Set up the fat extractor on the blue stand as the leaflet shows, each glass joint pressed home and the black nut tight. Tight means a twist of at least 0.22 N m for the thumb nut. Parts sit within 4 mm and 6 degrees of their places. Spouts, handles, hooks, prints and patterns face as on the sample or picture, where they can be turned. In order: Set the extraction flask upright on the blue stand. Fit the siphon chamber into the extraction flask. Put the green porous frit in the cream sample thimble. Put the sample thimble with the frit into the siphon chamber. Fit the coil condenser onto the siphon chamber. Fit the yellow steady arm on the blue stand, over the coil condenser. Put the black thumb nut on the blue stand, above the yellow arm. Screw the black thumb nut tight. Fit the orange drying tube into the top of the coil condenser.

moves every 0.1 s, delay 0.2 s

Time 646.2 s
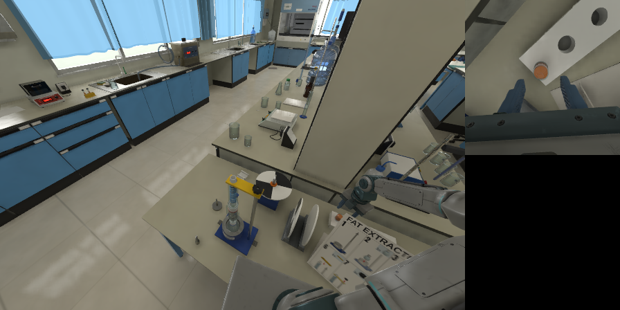C542 R638683345500600500540500408053e628571275

R500506502
R499513503
R499519502
R500521501e505514506
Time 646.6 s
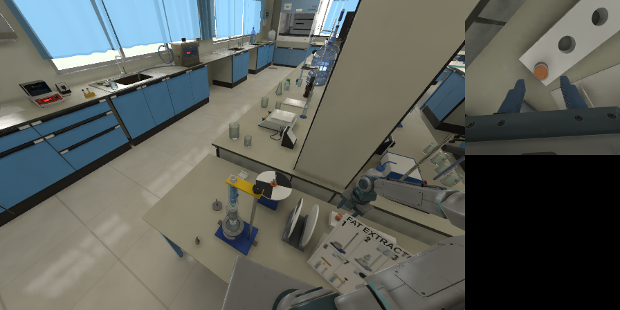C542 R638685346500600500540500408053e628572277

R500522500e506515505
R500521500e505514506
R500517500e503510505
R500511500e502507504
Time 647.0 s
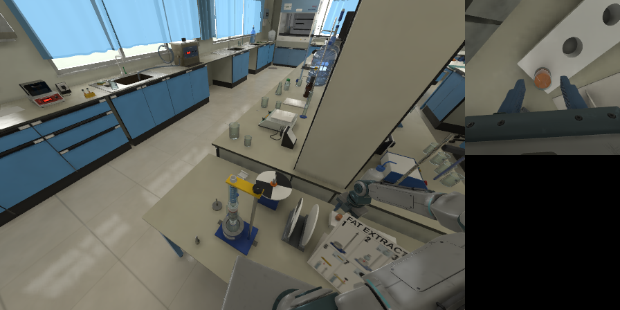C542 R638694346500600500540500408053e630578279

R500505500e501503502
Re500501501
hold
R500500500500500500460
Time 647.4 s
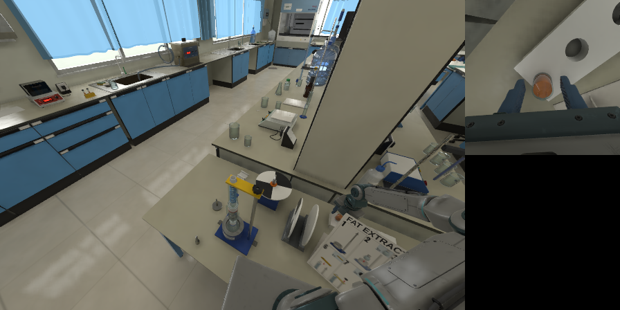C542 R638698346500600500540500408053e631580280

R500500500500500500460
R500500500500500500467
hold
hold
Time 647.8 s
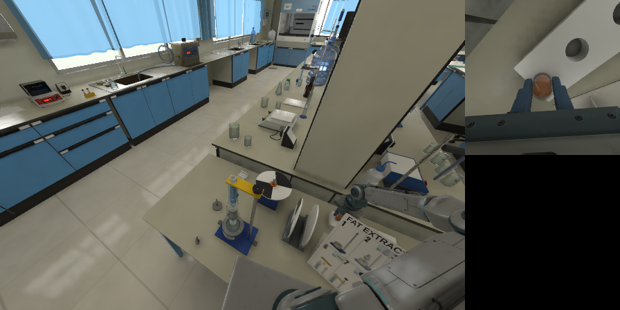C542 R638698346500600500540500408028e631580280

hold
R500491500
R500482500
R498475500
R494473500e494483492
R486466500e490477491
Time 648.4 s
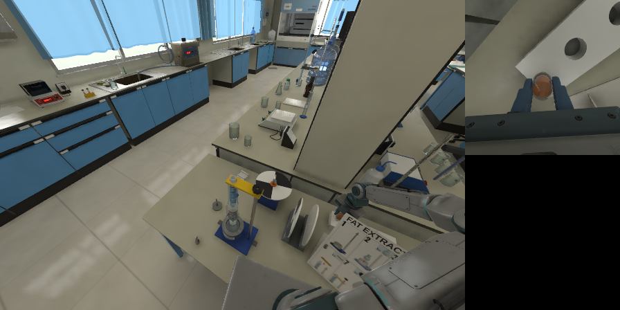C542 R638692346500600500540500408028e629576279

R479459500e485470491
R471452501e481465491
R467449501e478464490
R464450500e475465490
